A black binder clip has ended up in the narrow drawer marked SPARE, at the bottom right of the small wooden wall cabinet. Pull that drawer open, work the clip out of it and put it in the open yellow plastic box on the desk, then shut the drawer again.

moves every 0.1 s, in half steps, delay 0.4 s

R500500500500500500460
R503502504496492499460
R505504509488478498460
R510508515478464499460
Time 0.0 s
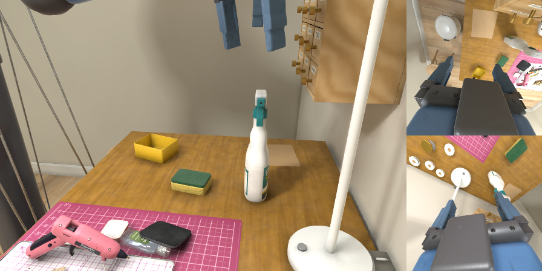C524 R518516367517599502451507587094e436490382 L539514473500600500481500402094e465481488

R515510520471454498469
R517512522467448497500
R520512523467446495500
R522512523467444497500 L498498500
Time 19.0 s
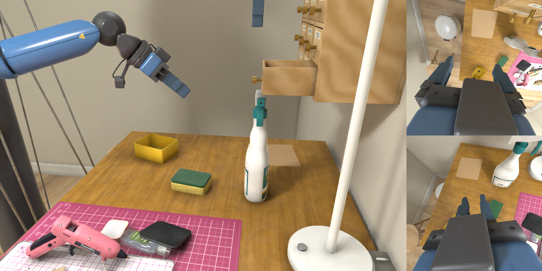C524 R488550433571569515522499403028e372520397 L539514473500600500481500402094e465481488

R578486428500530498500
R579492432500528500500
R575496448500520500500
R572498465500510500500
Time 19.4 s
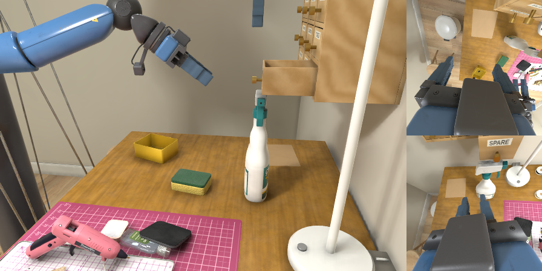C524 R504539417576564500499500400028e382519399 L539514473500600500481500402094e465481488

R566500480500504500500
R561500487
R559500489
R561498489
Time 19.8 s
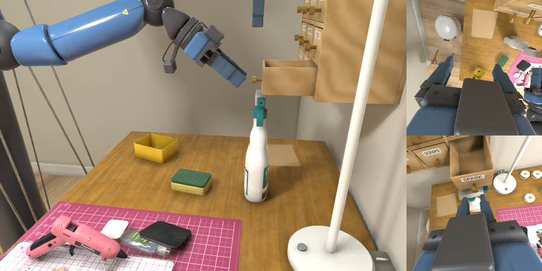C524 R520538405576564487483500402028e398515401 L539514473500600500481500402094e465481488

R563498489
R563500489
R557500490
R549500491
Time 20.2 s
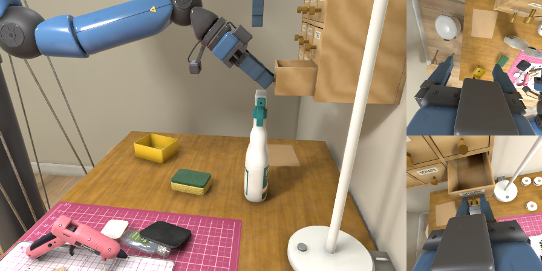C524 R535538401575564485481500402028e411510401 L539514473500600500481500402094e465481488

R537500492
R527498494
R516498498
hold
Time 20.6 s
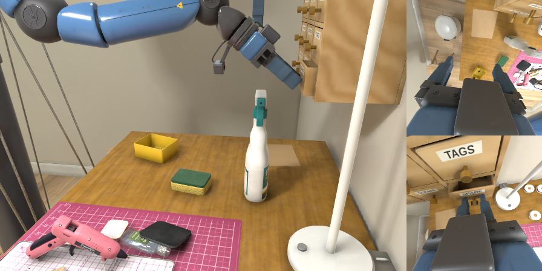C524 R548538398575564485481500402028e423503401 L539514473500600500481500402094e465481488

hold
R508498499
R504496499500500498522
R484488502
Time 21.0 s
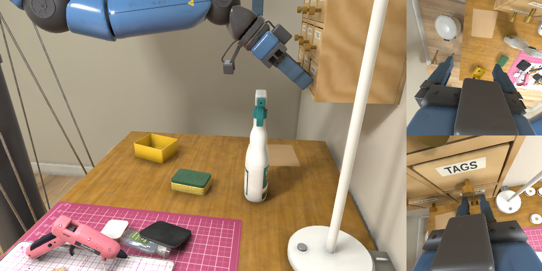C524 R552538398575565485481500402028e429498401 L539514473500600500481500402094e465481488

R459474508
R431468514
R417460516
R427464515
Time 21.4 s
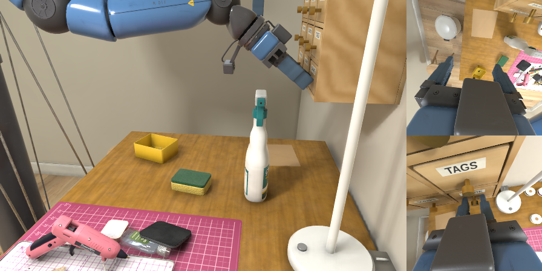C524 R552538398575565485481500402028e429499401 L539514473500600500481500402094e465480488

R449476510 L498498500
R475490506
hold
R500502500
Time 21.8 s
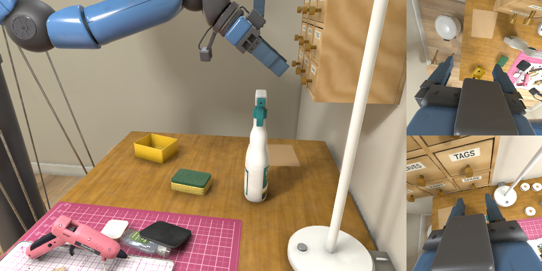C524 R540531400575564485481500402050e417507401 L539514473500600500481500402094e465481488

R500500500
L498498500
hold
R496498501
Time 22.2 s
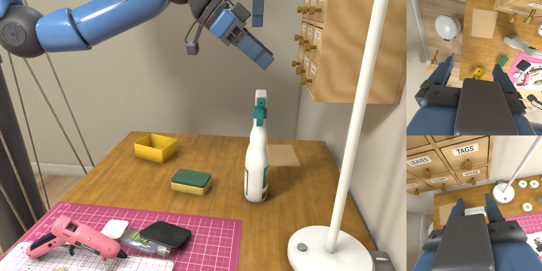C524 R533528402575564485481500402050e412510401 L539514473500600500481500402094e465480488

R496496501
hold
hold
R500500500
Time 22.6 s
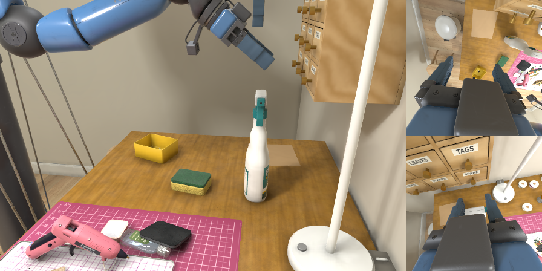C524 R533527402575564485481500402050e412510401 L539514473500600500481500402094e465480488

hold
hold
hold
hold
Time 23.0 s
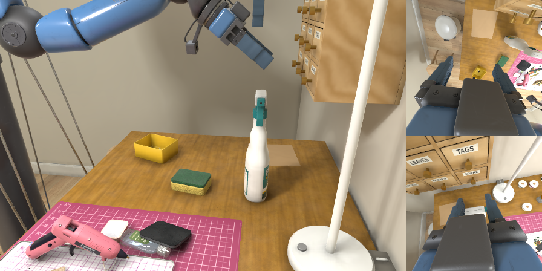C524 R533527402575564485481500402050e411510401 L539514473500600500481500402094e465480488

hold
hold
hold
hold
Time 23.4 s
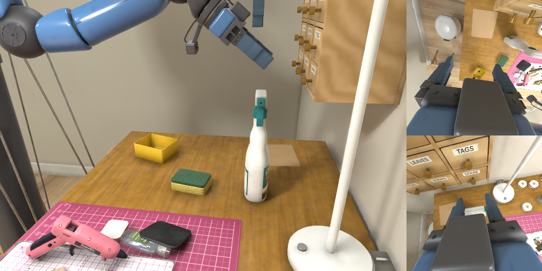C524 R532527402575564485481500402050e411510401 L539514473500600500481500402094e465480488

hold
hold
hold
hold
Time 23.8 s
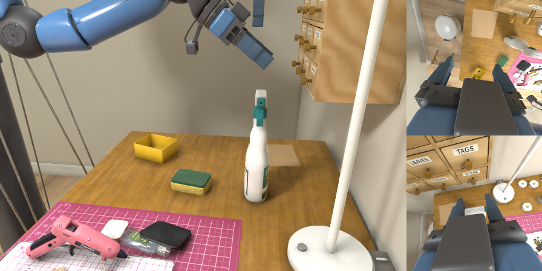C524 R533527402575564485481500402050e411510401 L539514473500600500481500402094e465480488

done
